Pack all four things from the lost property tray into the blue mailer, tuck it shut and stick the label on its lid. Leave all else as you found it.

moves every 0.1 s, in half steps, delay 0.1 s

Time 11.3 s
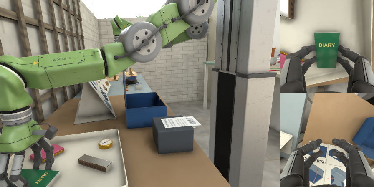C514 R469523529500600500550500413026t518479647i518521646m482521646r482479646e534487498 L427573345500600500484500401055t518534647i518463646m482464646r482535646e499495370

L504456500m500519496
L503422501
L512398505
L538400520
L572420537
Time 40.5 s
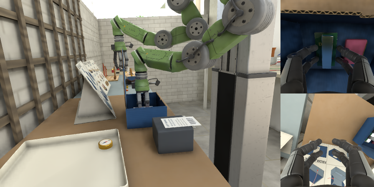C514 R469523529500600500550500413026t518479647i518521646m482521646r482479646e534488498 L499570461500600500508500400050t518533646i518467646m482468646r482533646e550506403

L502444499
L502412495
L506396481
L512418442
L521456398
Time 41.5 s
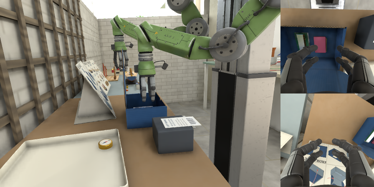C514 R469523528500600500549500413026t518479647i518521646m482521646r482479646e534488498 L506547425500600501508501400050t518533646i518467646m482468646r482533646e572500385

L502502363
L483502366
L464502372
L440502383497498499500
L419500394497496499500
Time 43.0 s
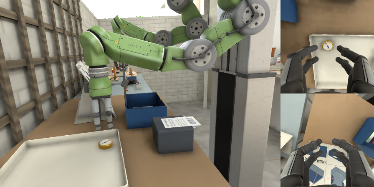C514 R469523529500600500550500413026t518479647i518521646m482521646r482479646e534488498 L467557386501600500519500402050t518533646i518467646m482468646r482533646e543507390

hold
hold
L502512499
L500524496499498503500
L499534494
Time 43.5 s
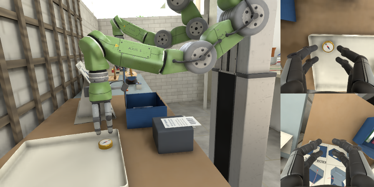C514 R469523529500600500550500413026t518479647i518521646m482521646r482479646e534488498 L467560386500600500519500402050t518533646i518467646m482468646r482533646e543508390

L500538496
L501540497
L502538499
L500534500
L503530501
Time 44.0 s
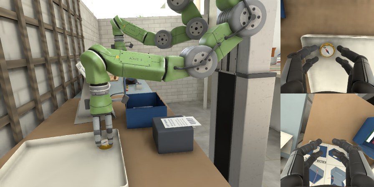C514 R469523529500600500550500413026t518479647i518521646m482521646r482479646e534488498 L466570385500600500520500402050t518533646i518467646m482468646r482533646e543511390

L502516499
L502504499
hold
Li500500501r500500501
Lt500498501i500502501m500502501r500498501
Lt500495500i500504500m500504500r500496500
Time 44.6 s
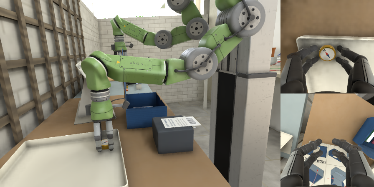C514 R469523529500600500550500413026t518479647i518521646m482521646r482479646e534488498 L466573385499600500520500402050t518532647i518467646m482468646r482533646e543512390

Li500505500m500505500r500495500
Lt500494500m500505500r500495500
Lt500495500i500504500m500505500r500495500
Lt500495500i500504500m500505500r500495500
Lt500495500i500504500m500505500r500495500
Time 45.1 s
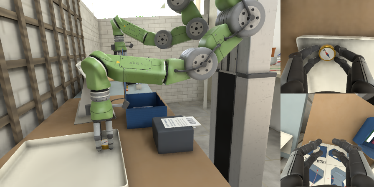C514 R469523529500600500550500413026t518479647i518521646m482521646r482479646e534488498 L466573385499600500520500402038t518525647i518471646m482475646r482527646e543512390

Lt500495500i500504500m500505500r500495500
Lt500499500i500504500m500500501r500495500
Li500504500m500499500r500495500
Li500499500m500499500r500499500
Lt500494498i500506499m500508498r500494498
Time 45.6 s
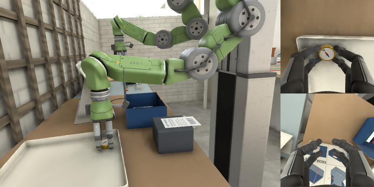C514 R469523529500600500550500413026t518479647i518521646m482521646r482479646e534488498 L466573385499600500520500402034t518524647i518474646m482476647r482522647e543512390

Lt500489496i500513496m500516495r500487495
Lt500485495i500519494m500521493r500482493
L503498501m500519494r500483494
L503478501
L502448499
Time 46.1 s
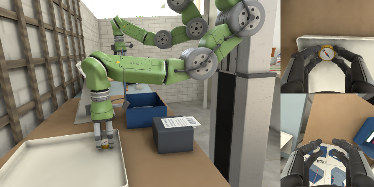C514 R469523529500600500550500413026t518479647i518521646m482521646r482479646e534488498 L466571385500600500520500402030t519522646i518476646m482479646r482520646e543511390

L505416497
L511396492
L536404474500504500500
L565426456499508498500
L598462466499510498500
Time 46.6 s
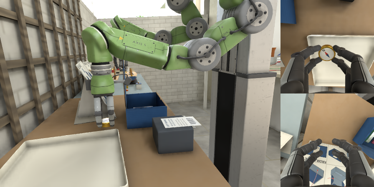C514 R469523529500600500550500413026t518479647i518521646m482521646r482479646e534487498 L473549380499600500517500401030t519522646i518476646m482479646r482520646e549504389

L615486491499510498500e601502512
L622498525501508497500e615502516
L615500554501506497500e614492510
L597502580501506497500e601484494
L577502597501506497500e573492475
